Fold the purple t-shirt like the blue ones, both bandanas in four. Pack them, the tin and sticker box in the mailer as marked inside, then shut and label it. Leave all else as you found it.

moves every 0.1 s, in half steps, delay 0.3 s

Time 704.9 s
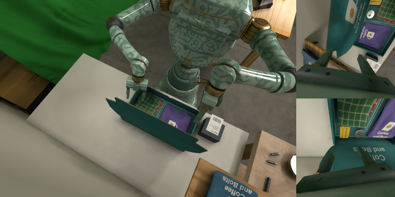C567 R484724342488584448599505486075e455676435 L554671301477587456540550577078e637641327

R468488519486476495503 L493496496497500500503
R468488516486474492500 L494496497
R468488516487474490500 L493496499500500500500
R468488516486474492500
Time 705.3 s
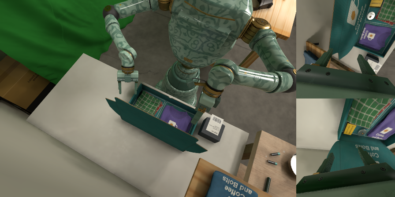C567 R475720349499578437600505505075e451674452 L551670300476587456541550577078e634641327

R469490515486474492500 L496498499
R471490513486474492500 L497496497
R472490512484474490500 L496496499
R473490511484472490500 L496498499500500500503
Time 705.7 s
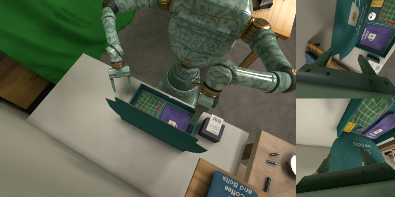C567 R466717353519569430597500526078e449671464 L549670299477587456541550576081e633640327

R476490508486472492500 L496498499
R482490505486474492500 L496498496
R484488502484474490503 L496498496
R487488499484474490500 L496498496
